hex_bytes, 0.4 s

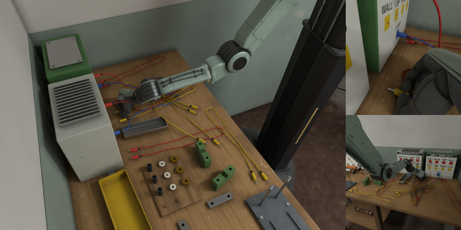R -241 828 766, -41 90 -16, -35 0 94, 0, tips 23 43 128, 25 68 130, 8 52 86, -13 49 76. Base. Camera 827, 0 74 67, 100 1 0

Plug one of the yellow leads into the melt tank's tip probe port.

800800800800800800FEB80080080080D7F87F88018097B280080E7C9800800800
